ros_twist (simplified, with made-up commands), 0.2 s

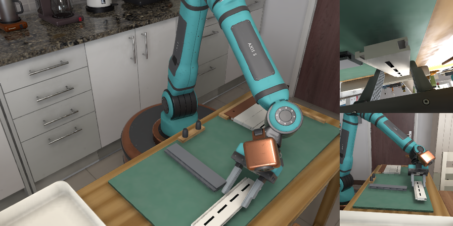R 743 170 788, 58 -51 -64, 67 74 0, 48. Camera 1279 53 1377, -83 -7 -55, -7 100 -1

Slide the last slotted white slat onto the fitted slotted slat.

twist: {linear: {x: -0.218, y: 0.076, z: 0.020}, angular: {x: 0.00, y: 0.00, z: 0.00}}
gripper: {position: 0.041}
